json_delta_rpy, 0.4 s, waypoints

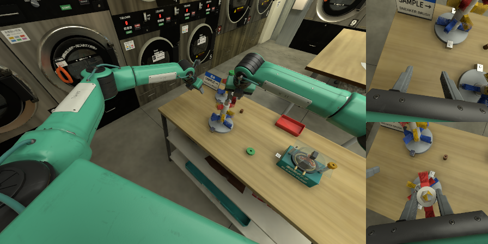R 713 12 236, 45 5 -89, 10 -100 -1, 37. L 821 223 143, 51 -21 -83, -37 -93 0, 58. Base. Camera 129 31 650, 61 26 -75, 39 -92 0

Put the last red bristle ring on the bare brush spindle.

{"right": {"position": {"x": 15.0, "y": 22.7, "z": -36.1}, "rotation": {"roll": 0.0, "pitch": -0.2, "yaw": 0.0}, "grip": 0.00}, "left": {"position": {"x": 0.3, "y": 0.6, "z": -0.2}}}
